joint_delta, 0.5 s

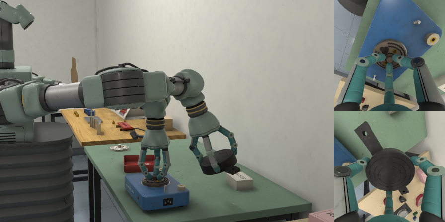R joints 105 47 -105 94 -125 86 -100, 616 -307 150, 38 -6 -92, 50 -83 26, 100, tips 0 -56 147, 51 29 147, -51 29 147. L joints 86 -14 -85 67 -134 114 108, 465 -176 78, 0 0 -100, 41 91 0, 18, tips 0 17 147, 16 -9 147, -14 -8 147. Torso joints 302. Base. Camera 114 -1424 489, 29 94 -16, 96 -30 0

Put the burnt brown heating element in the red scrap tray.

R501500500500500501500485t500528496i461479491m538480492 L498501499501499498501482t500490496i485508494m515509493 B500500500
